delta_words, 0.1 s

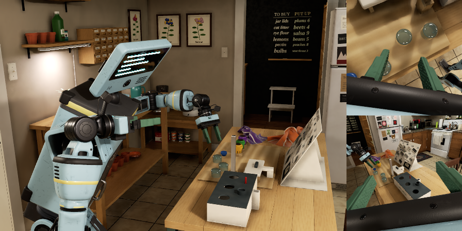R -93 286 1082, 77 7 63, 63 -15 -76, 110. L 188 562 1722, 27 86 -44, -85 0 -53, 54. Base. Camera 703, -1 24 97, 100 2 0

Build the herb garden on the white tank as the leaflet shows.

R right 0 L right 5 down 8 away 18 tipnear 2 ccw 9 tipright 1 B500500500
